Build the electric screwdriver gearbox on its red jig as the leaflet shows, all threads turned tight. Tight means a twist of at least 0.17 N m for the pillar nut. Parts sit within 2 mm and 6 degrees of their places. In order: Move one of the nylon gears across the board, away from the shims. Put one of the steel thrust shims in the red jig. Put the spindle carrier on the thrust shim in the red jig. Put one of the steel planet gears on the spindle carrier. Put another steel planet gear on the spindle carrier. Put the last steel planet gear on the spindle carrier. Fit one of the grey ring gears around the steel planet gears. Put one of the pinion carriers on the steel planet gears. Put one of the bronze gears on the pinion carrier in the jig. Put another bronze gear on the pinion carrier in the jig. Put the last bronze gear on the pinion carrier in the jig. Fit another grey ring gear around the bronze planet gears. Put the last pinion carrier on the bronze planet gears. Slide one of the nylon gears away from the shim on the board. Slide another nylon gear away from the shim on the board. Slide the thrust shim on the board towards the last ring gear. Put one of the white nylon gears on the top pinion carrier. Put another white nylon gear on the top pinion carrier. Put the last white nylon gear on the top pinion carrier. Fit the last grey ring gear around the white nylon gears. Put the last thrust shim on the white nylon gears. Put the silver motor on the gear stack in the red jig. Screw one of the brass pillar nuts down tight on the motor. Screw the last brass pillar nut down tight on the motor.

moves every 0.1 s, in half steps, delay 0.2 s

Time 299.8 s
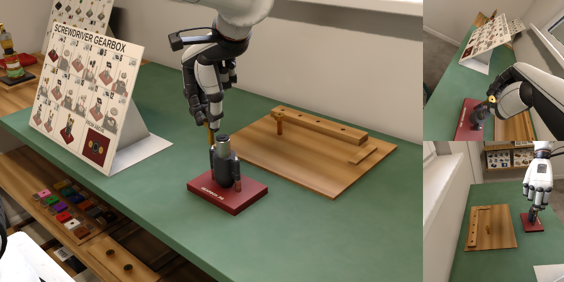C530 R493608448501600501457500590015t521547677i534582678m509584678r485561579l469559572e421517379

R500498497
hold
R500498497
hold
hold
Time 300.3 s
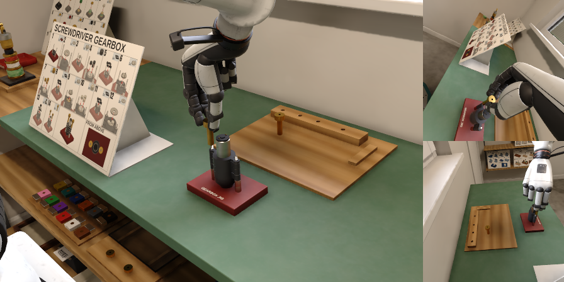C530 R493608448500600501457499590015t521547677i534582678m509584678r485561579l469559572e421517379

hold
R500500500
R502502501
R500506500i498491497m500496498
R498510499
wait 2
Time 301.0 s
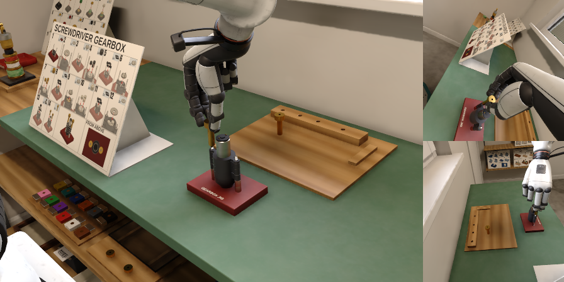C530 R493609448500600501457499590015t521547677i534582678m509584678r485561579l469559572e422518379

hold
R500502500
R500504500
hold
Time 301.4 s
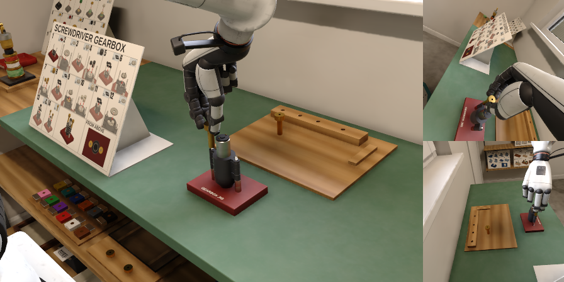C530 R493610448500600501457499590015t521547677i534582678m509584677r485561579l469559572e422518379

hold
R500500497500530500500
R498500496500560500500t502511497m500497499
R498500496501574498500
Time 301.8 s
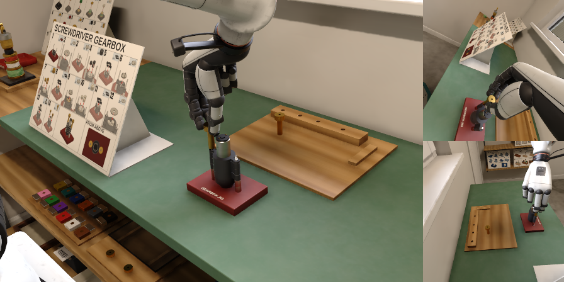C530 R493610448500600501457499590015t522547677i534582678m509584677r485561579l469559572e422518379

R498500496501578498500
R498500496500574497500t502510497
R500500497500566497500
R500500497500558497500i498491497
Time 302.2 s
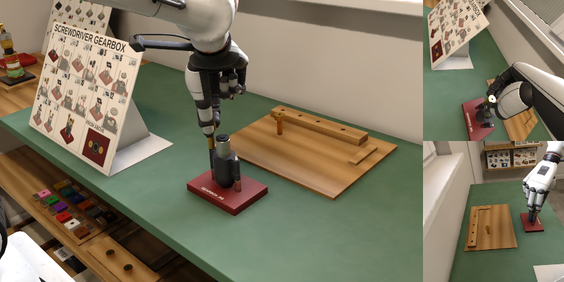C530 R492610448499600501513500599015t521547677i534582678m509585678r485561580l469559572e408516373

R498500496500552497500
R500500497500548497500
R500500497500544497500
R500500497500542497500
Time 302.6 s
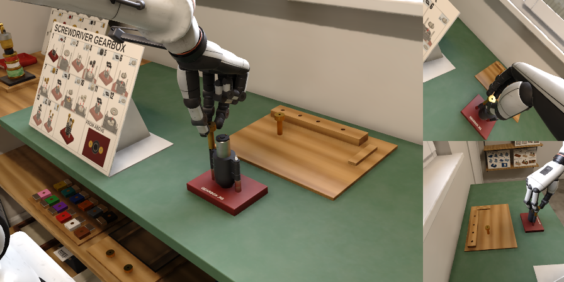C530 R492610448499600501553500585015t521548676i534583678m509585678r485561580l469559572e397516366

R500500497498536496500t503509498
R500500497497532498500
R500500497498522499500
hold
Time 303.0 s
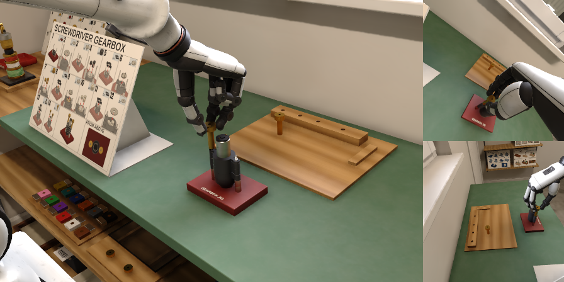C530 R492610449501600501575499566015t522547677i534583678m509585678r485561580l469559572e393517362

R500500497498502499500
hold
hold
R500500497500502500500
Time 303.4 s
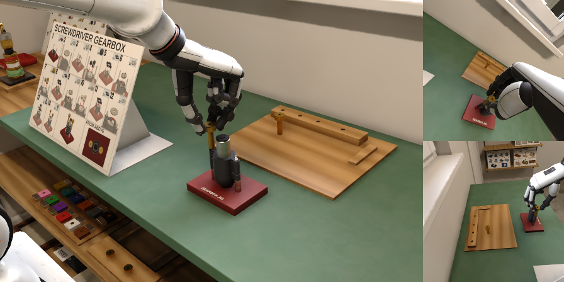C530 R493610449501600501580499560015t522547677i534582678m509585678r485561580l469559572e393517361

R500502497500514500500
R500502497499526502500
R500502497499536502500
R500502497498542499500
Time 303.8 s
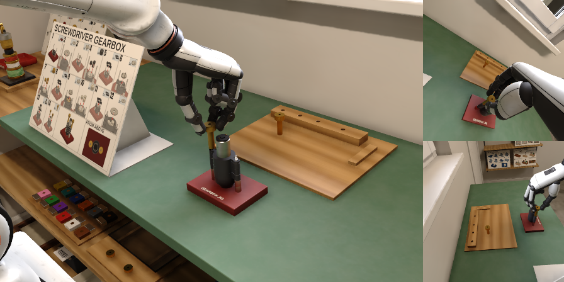C530 R492610449501600501584498554015t522547677i534582678m509585678r485561580l469559572e393517360

R500502497498548499500
R500502497497558500500
R500502497497564500500
R500502497497576500500
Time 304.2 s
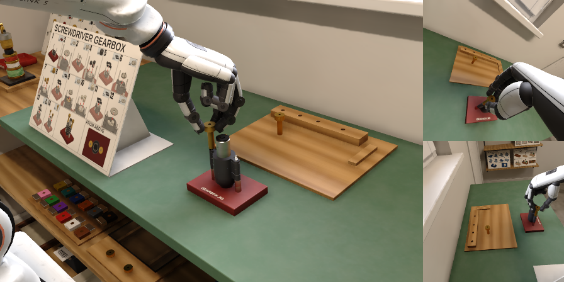C530 R493610449501600501597499524015t522547677i534583678m509585678r485561580l469559572e395517360

R500502497497588500500
R500504497497590500500t500509497m500498499
R500504497496582502500
R498502499496560502500
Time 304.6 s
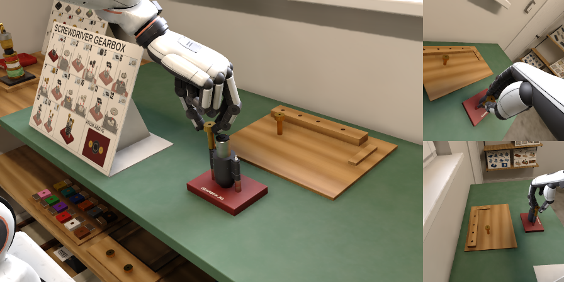C530 R493610449501600502596499472015t523547677i534582678m509584677r485561580l469559572e404516370

R498502499496526502500
R498502496498506503500
hold
hold
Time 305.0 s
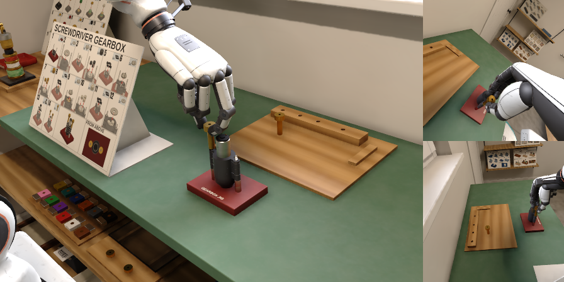C530 R493610449502600500575499434016t521546676i534582678m510585677r485561580l469559572e412517383

R498500496499532502500
R498498499499564502500
R498500499499586502500
R500500497499600502500
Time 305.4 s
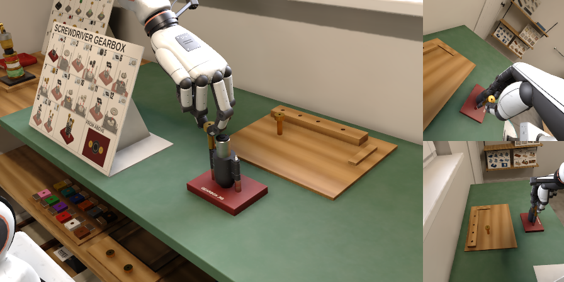C530 R493610449501600500564499423016t522546676i534582678m510584677r485561580l469559572e414517385

R500500497499604502500
R500500497499602502500
R500500497500592503500
R498500499500576503500
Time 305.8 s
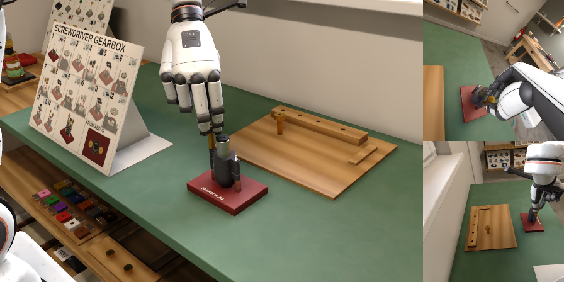C530 R493610449501600499504499400016t521546676i534582678m510584677r485561580l469559572e426524401

R498500499502542501500
R498500499502514501500
hold
Rt503510498
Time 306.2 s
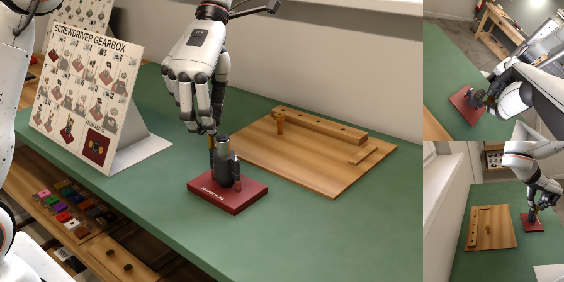C530 R493610449500600499451499413016t521546676i534582678m510585677r485561580l469559572e436529406

Rt502507499i499494498m500498500
Rt501503500i499498500m500499500
Rt500499500i500501500m500501500
Ri500501500m500502500
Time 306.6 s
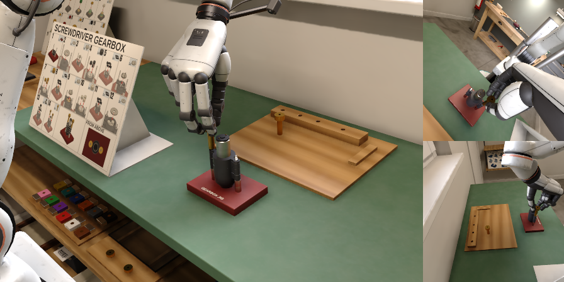C530 R493610449500600499451499413016t521546677i534582678m510585678r485561580l469559572e436529406

Rt500498499i500501499
Rt500498500i500502500m500503500
Rt500494500i500507500m500506500r500499502l500499502
R500498497i500511499m500506500r501496504
Rt500497500i499508499r500498508l501497507
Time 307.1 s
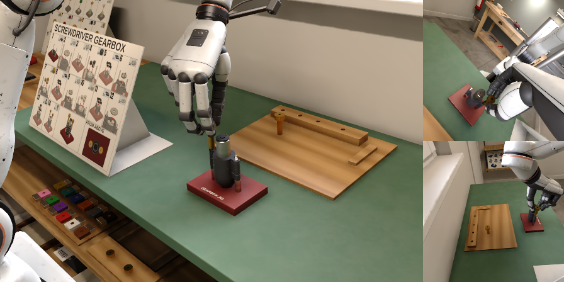C530 R493611449500600499451499413022t521543676i534585678m510588678r485561580l469559572e436529406

Rm499502500r500499506l501499504
Ri500500501r500500504l502497505
R500496497r500500503l501498504
R500494497r500500503
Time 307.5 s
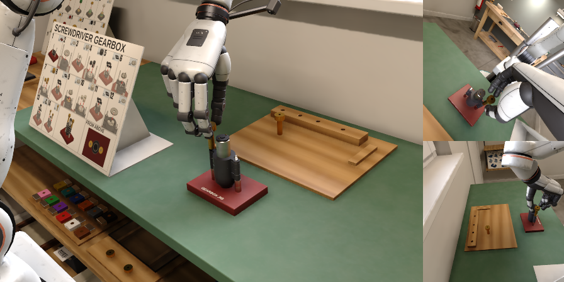C530 R493610449500600499451499413033t521539677i534594677m509593678r486558587l469557578e436529406

R500492497r500500503l501500503
R498490499500496500500r500500503
R500492500500470500500r500500503l500501502
R500498500500442500500
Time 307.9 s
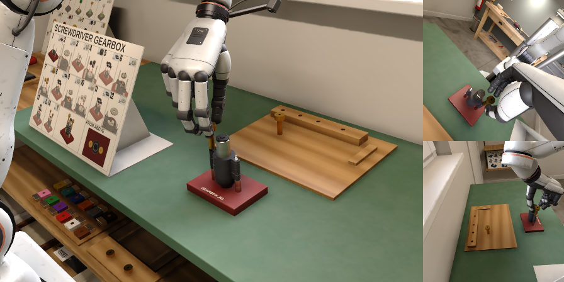C530 R493609449500600499452499413033t521539677i534594678m509593678r486558591l470554583e436529406

R497498500500420500500
R496496499500406500500
R497496498500400500500
R497496498501398498500
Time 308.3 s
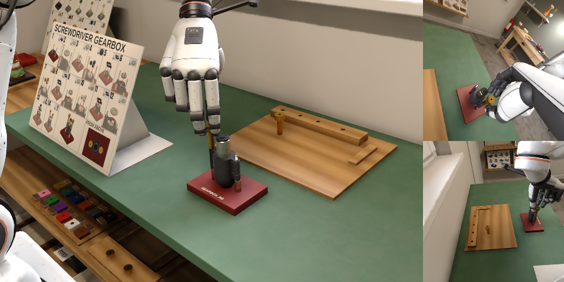C530 R493609449499600499497499400033t521539677i534594678m509593678r486558593l469555584e430525403

R497496498501400498500
R497496498501398498500
R497498498501400498500
R495498496503400500500
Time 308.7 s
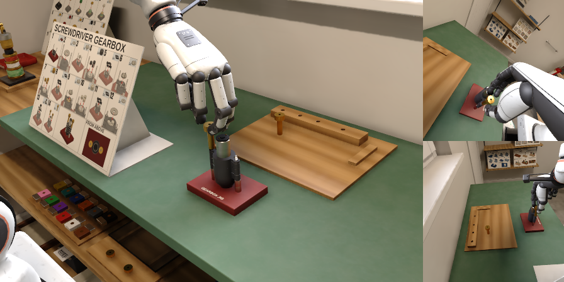C530 R493609449500600499568499426033t521539677i534594678m509593678r486558594l469555584e416518389

R496498495503400500500
R498498496504406498500
R500498497504422498500
R501496496504438498500
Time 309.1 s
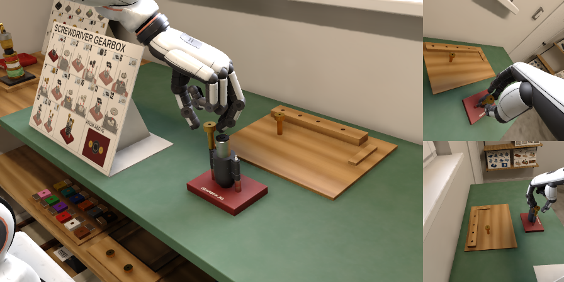C530 R492609449499600498599500483033t521539677i534594678m509593678r486558594l469555584e403516369

R501498496506450499500
R501498496504454501500
R501498496503456500500
R500498497503460500500
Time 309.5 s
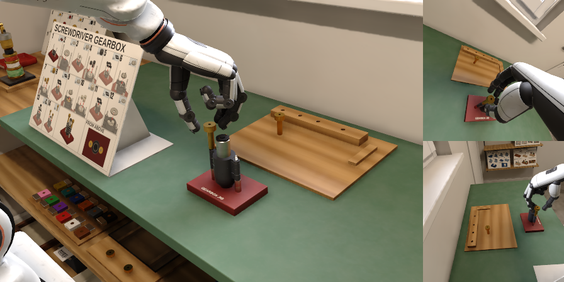C530 R492609449500600499594500533033t521539677i534594678m509593678r486558594l469555584e395517360

R500498497503462500500
R502498497503460500500
R502500497502460501500
R501500498502462501500
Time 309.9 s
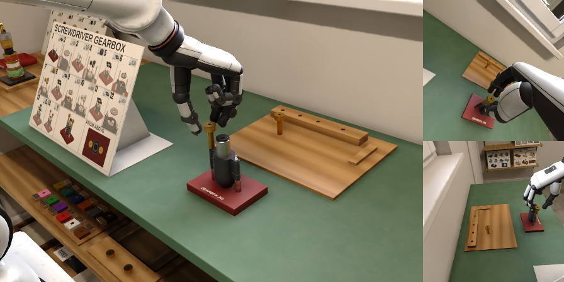C530 R492609448501600500579500561033t521539677i534594678m509593678r486558594l469555584e392517360

R501500498503462502500
R501498498503458502500
R501500498502452501500
R501500498502450501500
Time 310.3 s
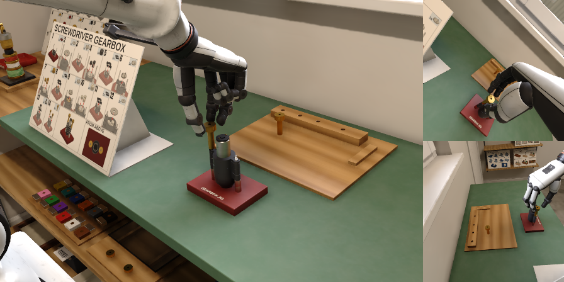C530 R492609448501600500558499582033t521539677i534594678m509593678r486558594l469555584e394517364

R501500498503448502500
R503502500502440504500
R503502500500430503500
R503504500500426503500
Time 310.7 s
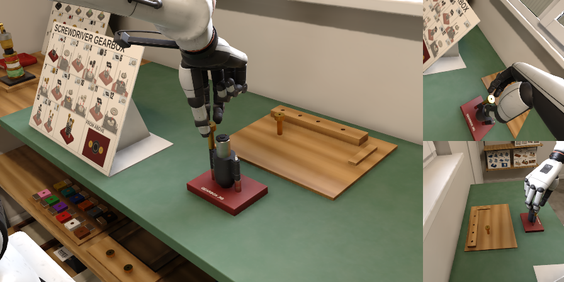C530 R492609448501600501518499598033t521539677i534594678m509593678r486558594l469555584e401516369

R501502498500428503500
R501502498499440504500
R503502500499468504500
hold
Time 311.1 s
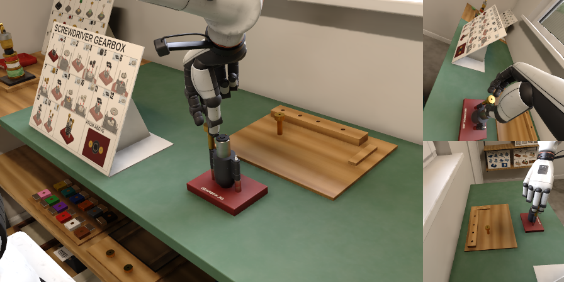C530 R493609448501600502464499593033t521539677i534594678m509593678r486558594l469555584e416517376

R498500499499500502500
hold
hold
R498502499
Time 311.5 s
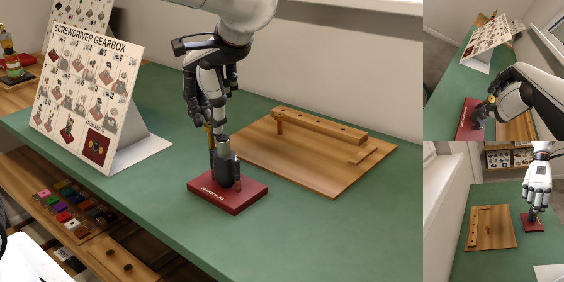C530 R493610448500600501457499590033t521539677i534594678m509593678r486558594l469555584e422518379

Rt500505500i500494500m500496500
R500502497
Rt500505500i500493499m500495500
Rt500504500i500493499m500495500
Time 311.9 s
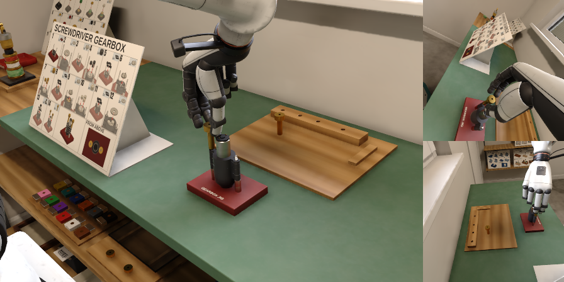C530 R493610448500600501457499590028t521542677i534591679m509591678r486558594l469555584e422518379

Rt500504500m500495500
Rt500504500i499500500m500501500
Rt500501500i499502500m500501500
Rt500503499i499497499m500497499
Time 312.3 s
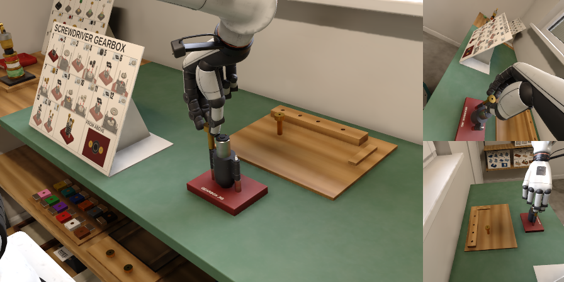C530 R493610448500600501457499590018t521546677i534584678m509587678r486558594l469555584e422518379

Rt501507498i499493499m500493498r500500496l501501497
Rt501511497i499492498m500492497l501501496
R498498499500512500500r500500496
R498498499500538500500t501512497i499493498r500500496l501501496
R497498498500562500500r500500496
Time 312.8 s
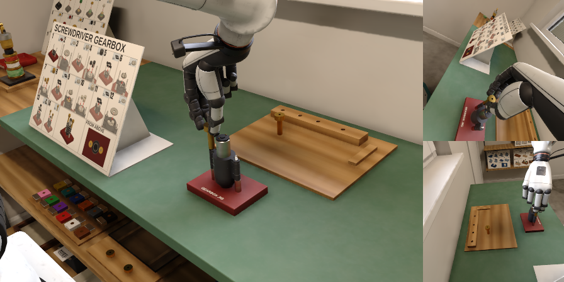C530 R493610448500600501458499591016t521548676i534584678m509586678r486558590l470556581e422518379

R497498498500574500500r500501496l501501497
R497498498500576497500r500501496l500501497
R497498498500570497500
R497498498501562496500m500493498r499501496l500501497
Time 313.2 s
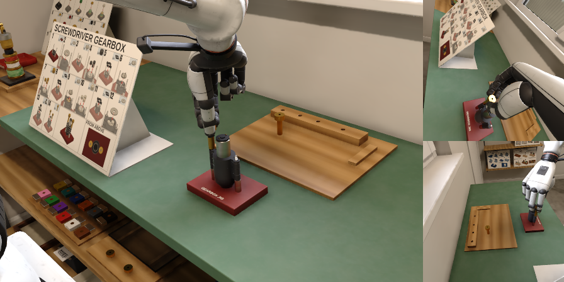C530 R492610448498600501502500600015t521548677i534583678m509586678r486558585l470557577e411516374

R498498499500556497500
R498498499500550497500t502511497r500501497l500501498
R500498497500548497500
R500498497500544497500r500502498l500501499
